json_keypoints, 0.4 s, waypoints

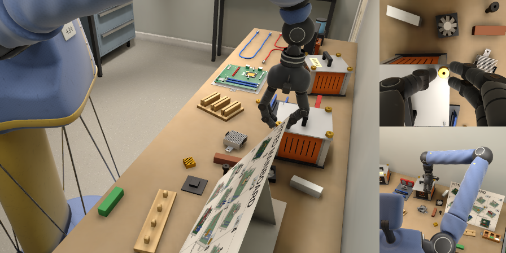R 760 -205 137, 0 0 -100, -91 42 0, 20, tips 0 -22 176, 15 20 178, -15 21 178. Base. Camera 463 -979 662, 4 82 -57, 100 -4 1
{"arm": {"points": [759.8, -204.4, 257.3, 778.2, -213.1, 137.4, 742.1, -196.6, 137.2], "thumb": [0.0, -21.7, 176.5], "index": [15.2, 20.5, 178.1], "middle": [-15.2, 20.6, 177.9]}, "base": [0.0, 0.0, 0.000]}

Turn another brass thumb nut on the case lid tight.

{"arm": {"points": [759.5, -203.5, 257.5, 777.7, -196.0, 137.5, 741.7, -210.6, 137.4], "thumb": [0.0, -21.4, 176.5], "index": [15.2, 20.3, 178.4], "middle": [-15.2, 20.7, 177.8]}}
